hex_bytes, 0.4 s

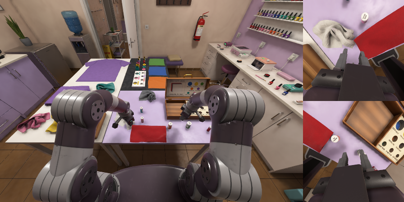R 228 582 427, -3 97 25, 68 -16 72, 39. L -160 611 400, -4 97 22, 71 18 -68, 38. Base. Camera 1533, 0 71 71, 100 0 0

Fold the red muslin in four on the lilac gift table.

6B980F7BF8466F6ADA9677AC8A485077A77754C97E800800800
